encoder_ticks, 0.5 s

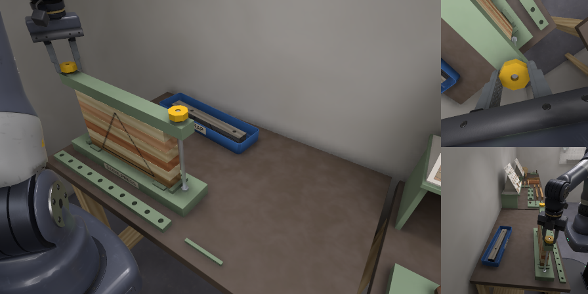R joints -50 29 72 0 79 163, 365 364 1067, 0 0 -100, -92 40 0, 38. Torso joints 499. Base. Camera 26 -363 1363, 64 45 -62, 58 -81 2
1480,2378,2871,2051,2944,3904,38,499,0,0,2048

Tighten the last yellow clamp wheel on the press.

1479,2375,2876,2048,2935,3922,48,499,0,0,2048
